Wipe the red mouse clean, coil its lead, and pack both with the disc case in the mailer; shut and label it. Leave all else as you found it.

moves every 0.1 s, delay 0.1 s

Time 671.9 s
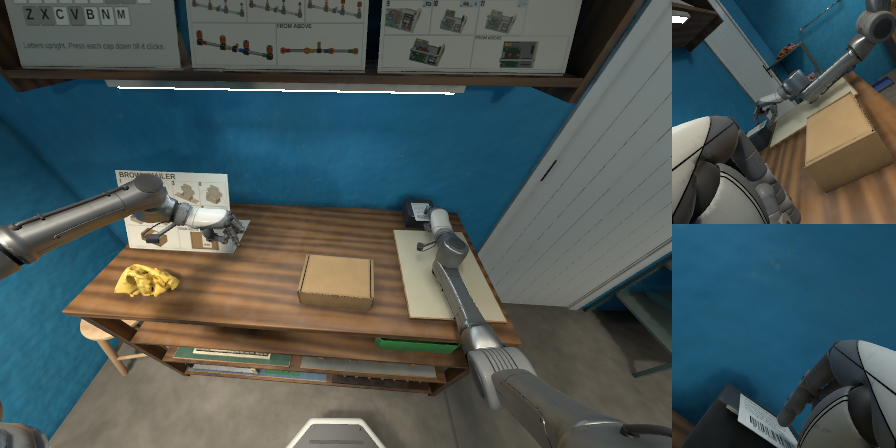C544 R591652418506569572506428569018t515526634i517574635m507547579r489543571e583636278 L424629366534594505407534487000t522453587i519449634m507453581r489457572e356568284 E501543

Rt500502500i500499500m499500501r501500500
Rt501503500i500496500r501500500
Rt500502501m500500501r500500501
Rt501503500i500496500
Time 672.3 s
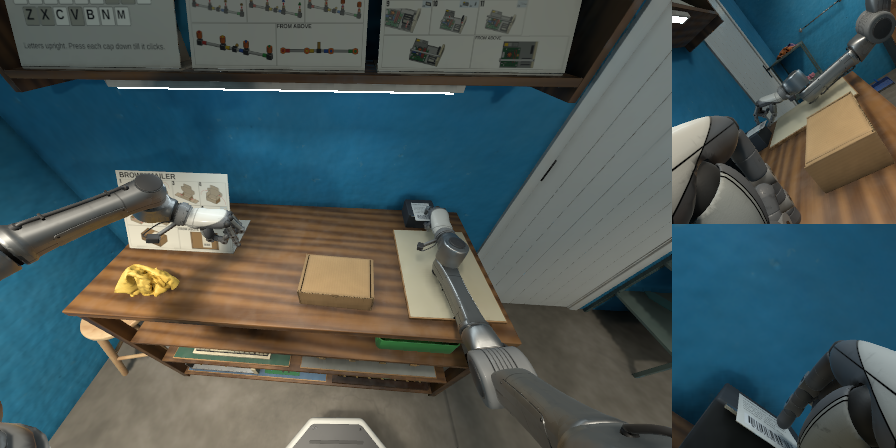C544 R591652418506569572506428569015t515528634i517572635m506547580r490543571e583636278 L424629366534594505407534487000t522453587i519449634m507453581r489457572e356568284 E501543

Rt501504500i500496500
Rt501504500i500496500
Ri500496500
Rt500503500i500496500
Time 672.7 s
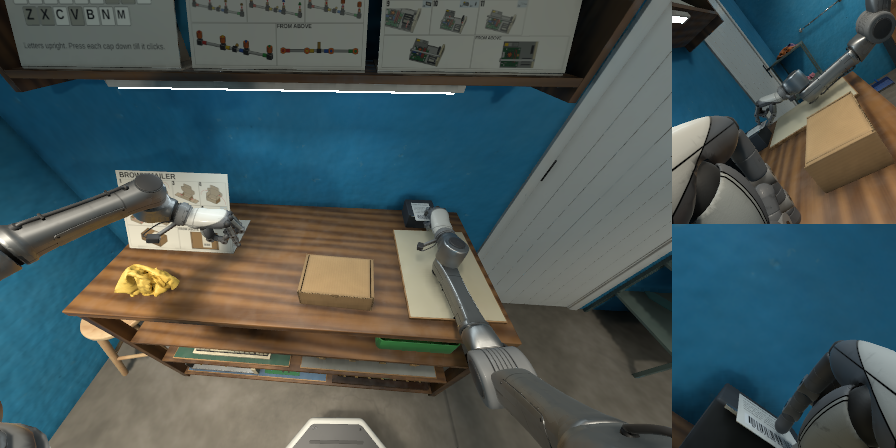C544 R591652418506569572506428569008t516533634i517568635m507547580r489543572e583636278 L424629366534594505407534487000t522453587i519449634m507453581r489457572e356568284 E501543

Rt500504500i500496500
Ri500495500
Rt501504500i501495500
Rt501504500i501495500
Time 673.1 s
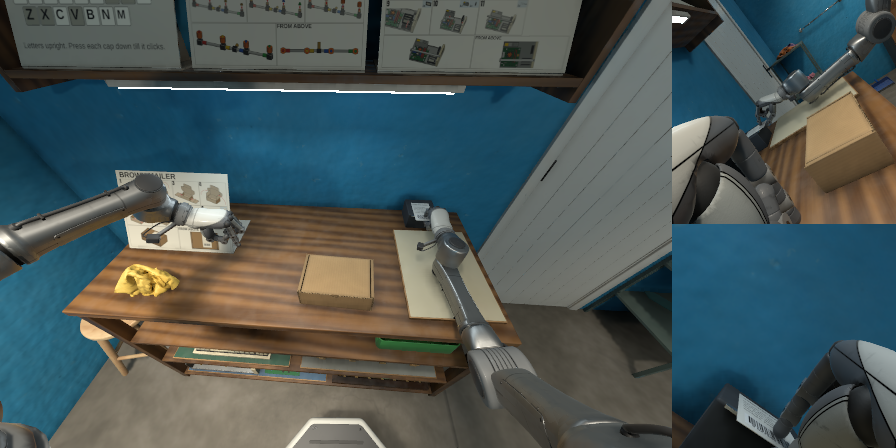C544 R591652418506569572506428569001t516537634i517563636m507547580r489543572e583636278 L424629366534594505407534487000t522453587i519449634m507453581r489457572e356568284 E501543

Ri500499500
Rt500502499i500496498r500500499
Rt500507497i501490496m500500497r500500497
Rt501512496i503485495
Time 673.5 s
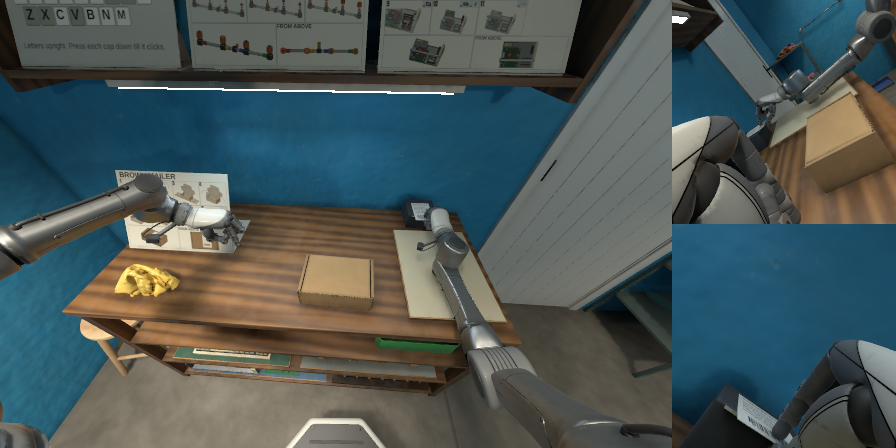C544 R591652418506569572506428569000t517539634i517561635m507547580r489544571e583636278 L424629366534594505407534487000t522453587i519449634m507453581r489457572e356568284 E501543

R500499498499500500500t501512496m500500496r500500497
R500500498t500510497i502487495m500500497r500500497
Rt500508497i502486494m500500497r500500497
Rt500507498m500500497r500500497
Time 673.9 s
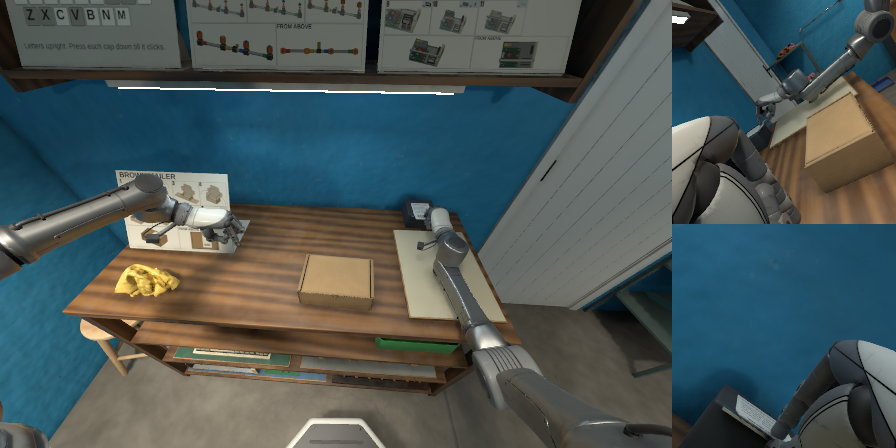C544 R591651418506569572506428569000t517543633i518560635m507547575r489544567e586635278 L424629366534594505407534487000t522453587i519449634m507453581r489457572e356568284 E501543

Rt499507498i502487495m500500497r500501497
Rt499507498i502486495m500500497r500501497
Rt499508497m500500497r500501497
Rt500508497m500500497r500501497
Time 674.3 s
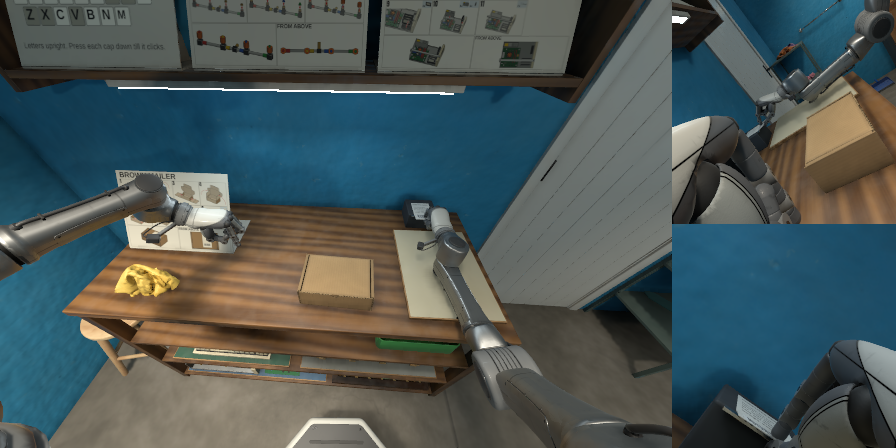C544 R591651418506569572506428569000t517542633i517560635m507547572r489545563e586635278 L424629366534594505407534487000t522453587i519449634m507453581r489457572e356568284 E501543

Rt499508497i502487495m500500497
Rt499507498m500501498r500501498
Rt499507498m500501498r500501499
Rt499507498
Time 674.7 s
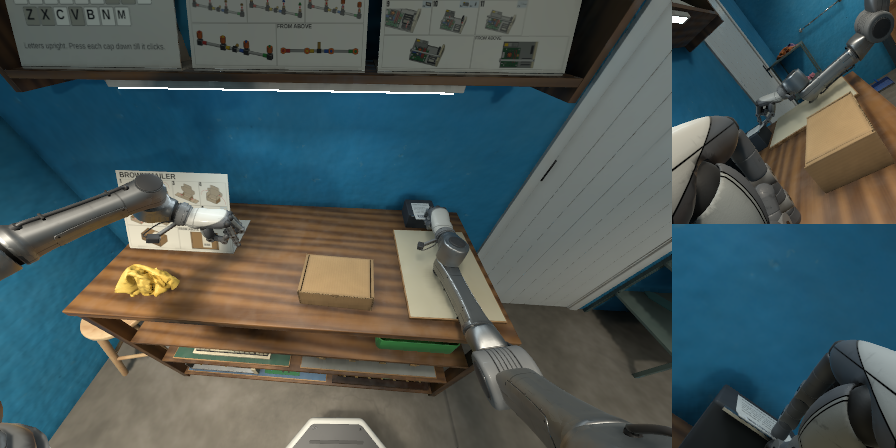C544 R591651418506569572506428569000t517542633i517560635m507548569r489546560e586635278 L424629366534594505407534487000t522453587i519449634m507453581r489457572e356568284 E501543

Rt499508497i502486494m500501499
Rt499508497
Rt499508497
Rt499507497
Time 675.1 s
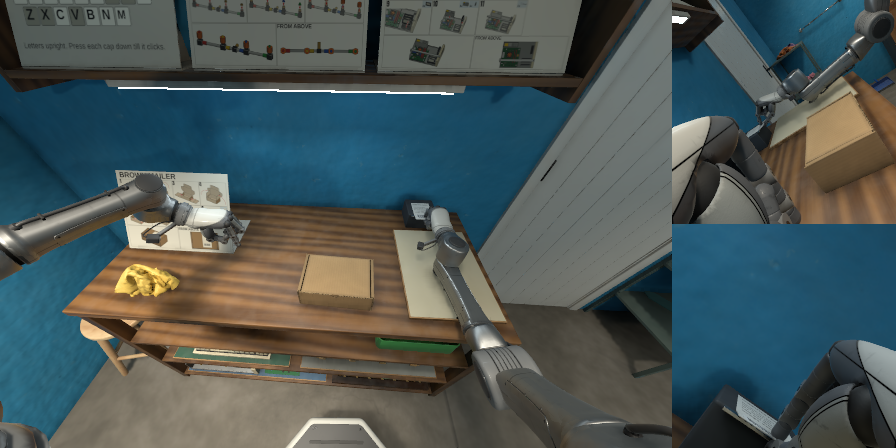C544 R591651418506569572506428569000t517542633i517560635m507549568r489546560e586635278 L424629366534594505407534487000t522453587i519449634m507453581r489457572e356568284 E501543

Rt499507498
Rt499507498i502487495
Rt499507498
Rt499508497i502486495
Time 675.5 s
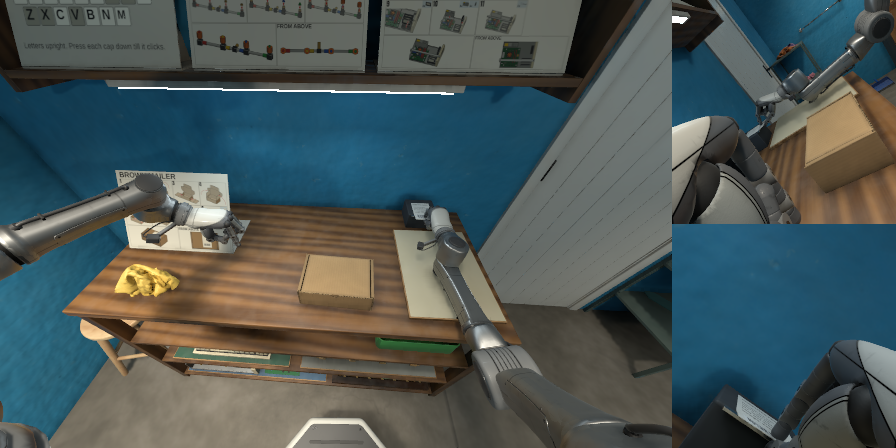C544 R591651418506569572506428569000t517542633i518559635m507549568r489546560e586635278 L424629366534594505407534487000t522453587i519449634m507453581r489457572e356568284 E501543

Rt499508497
Rt499508497
Rt499507498
R500500499t499507498
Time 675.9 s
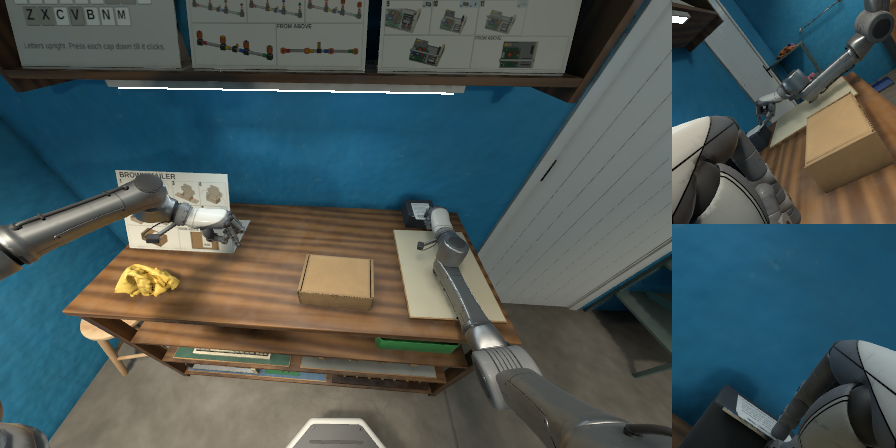C544 R591651418506569572506428569000t517542633i517559635m507549568r489546560e586635278 L424629366534594505407534487000t522453587i519449634m507453581r489457572e356568284 E501543

R500495498500500500500t499507498
R500488496t499508497
R500482493t499509497i503486495
R500478490t499509497i502489496e541483497
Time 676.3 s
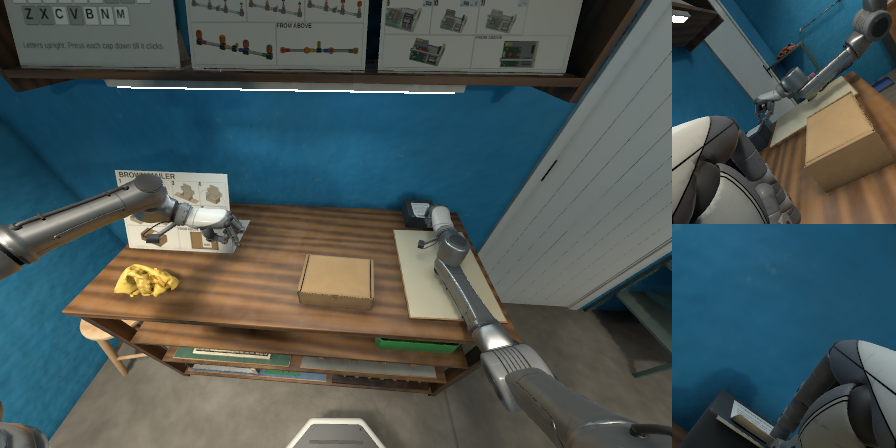C544 R591648417507569572506428569000t517543633i518555634m507549568r489546560e590634277 L424629366534594505407534487000t522453587i519449634m507453581r489457572e356568283 E501543

R500476489t499510497i502491497
R500475490t499510496i501491496
R499474488t499510496
R499472484t499511497i501490496
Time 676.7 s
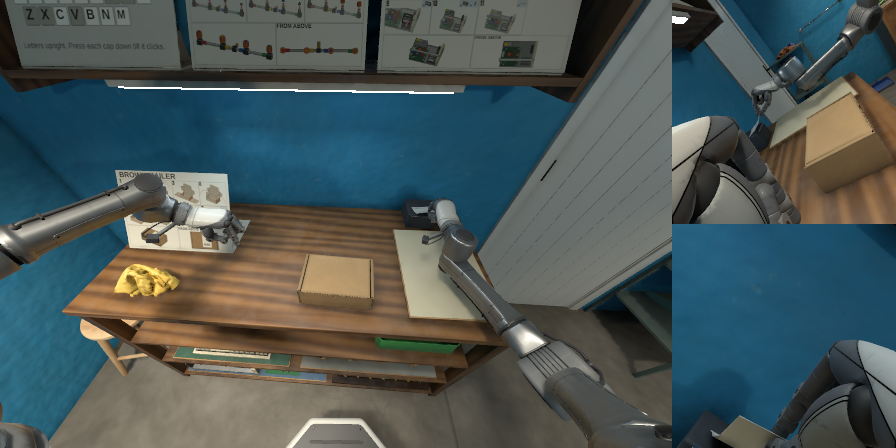C544 R591638413507569572507428569000t517543633i519554634m507549568r489546560e605627275 L424629366534594505407534487000t522453587i519449634m507453581r489457572e356568284 E501543

R499470479t499511497
R499468477t499511496e527481492
R498468477t499511496i502489496e526480493
R498470479t499511496
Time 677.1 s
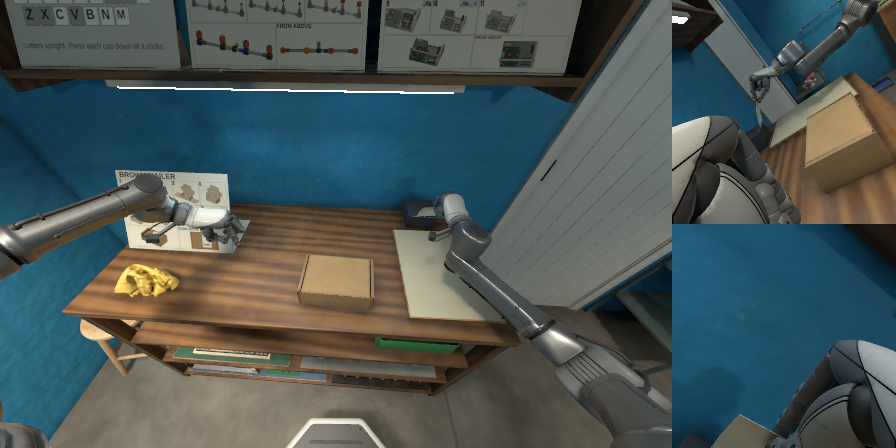C544 R590626405507569572506428569000t517543633i518555634m507549568r489546560e617620271 L424629366534594505407534487000t522453587i519449634m507453581r489457572e356568284 E501543

R499482487t500511496
R500493495t499511496
Rt499512496
Rt499512496
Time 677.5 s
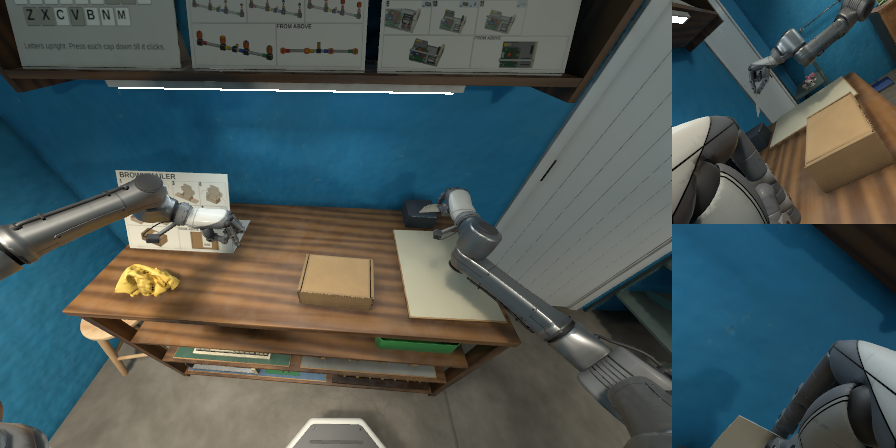C544 R589619400506569572506428569000t517543633i519554635m507549568r489546560e623616268 L424629366534594505407534487000t522453587i519449634m507453581r489457572e356568284 E501543

Rt500512496
Rt500512496
Rt500511496
R501498499t500511496
Rt500511496
Rt500512496
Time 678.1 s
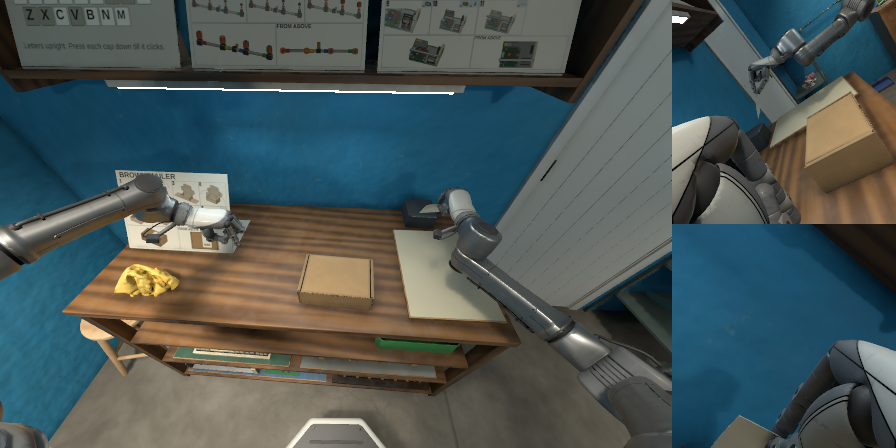C544 R589619400506569572506428569000t517543634i519555635m507549568r489546560e623616268 L424629366534594505407534487000t522453587i519449634m507453581r489457572e356568284 E501543

Rt500512496
Rt500512496
R489500491t500511496
R470500477500501501500t500511496
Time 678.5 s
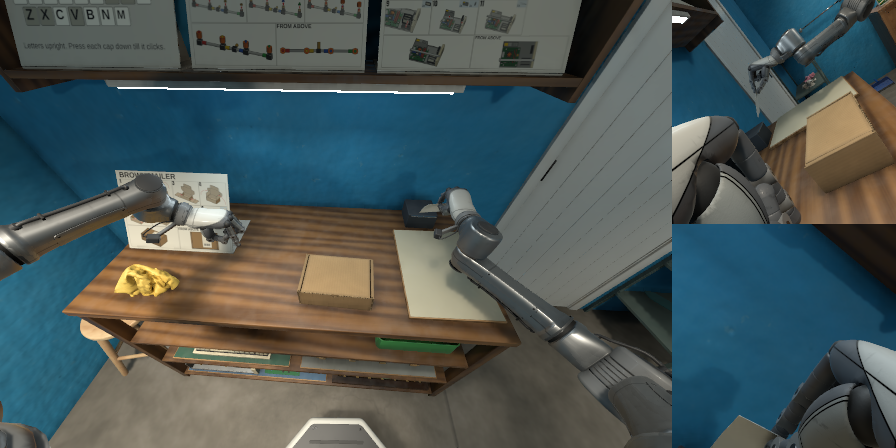C544 R589619400507569572506428569000t517543634i519555635m507549568r489546560e623616268 L424629366534594505407534487000t522453587i519449634m507453581r489457572e356568284 E501543

R455500467500502502500t500511496e484519494
R450500464500503502500t500512495e480521495
R450501464500503502500t500512495e475523496
R450500465500503502500t500511496e472525496
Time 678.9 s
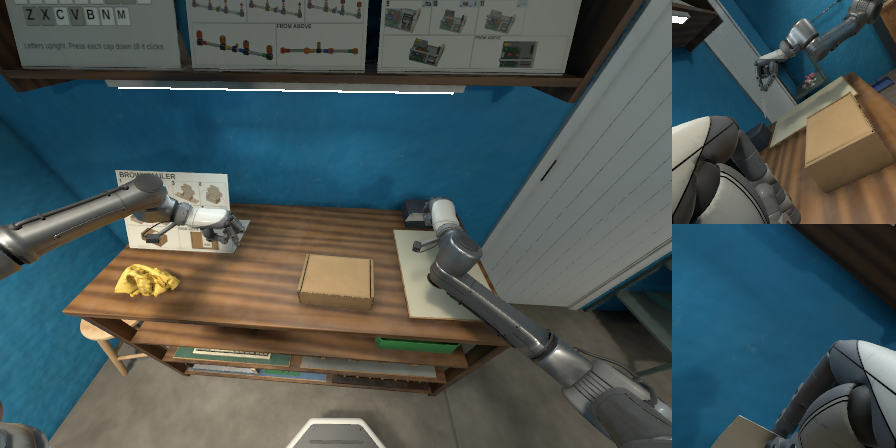C544 R571620387507569572510428569000t517543633i519555635m507549568r489546560e618623265 L424629366534594505407534487000t522453587i519449634m507453581r489457572e356568284 E501543

R450501465500502502500t500511496e468524497
R451501464500502502500t500511496e466524497
R451500464500502502500t500512496e463523496 L508499499
R450500464500502502500t500512496e459522496 L521501499500501500500
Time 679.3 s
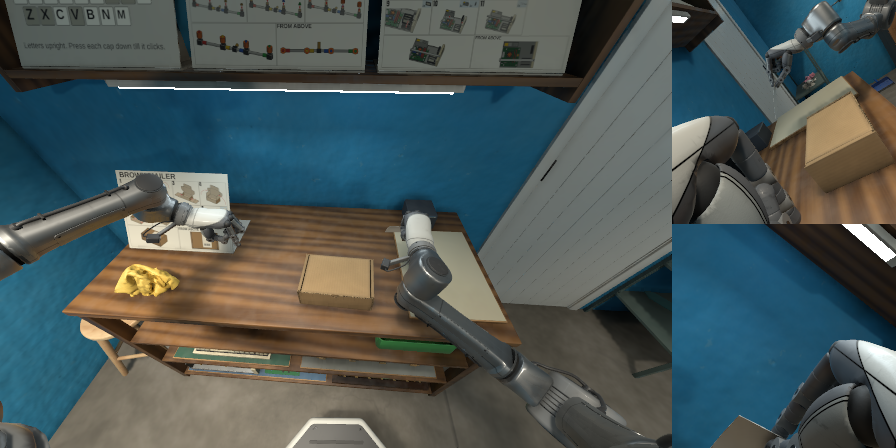C544 R549620372507569572515428568000t517543633i519555635m507549568r489546560e605633263 L424629366534594505407534487000t522453587i519449634m507453581r489457572e356568284 E501543

R450501465500503503500t500512496e457520496 L531502499
R452503468t500512496e456519496 L535502499500501500500
R453504473500502502500t500512496e457516497 L534501499501502500500
R453506480t500512496e459511501 L533502498
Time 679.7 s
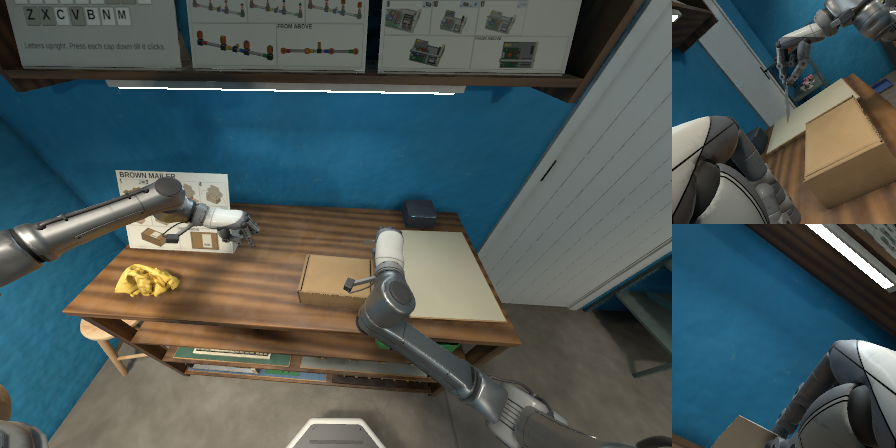C544 R528621359507569572519429567000t517543634i519555635m507549568r489546560e588642261 L437630366534594504407534488000t522453587i519449634m507453581r489457572e359569288 E501543

R454508487t500512496 L533502499500501500500
R455509491t500512496 L534503499500501500500
R464512493500499500500t500512495 L534502499
R480516495t501512495e489502499 L534502499501501500500
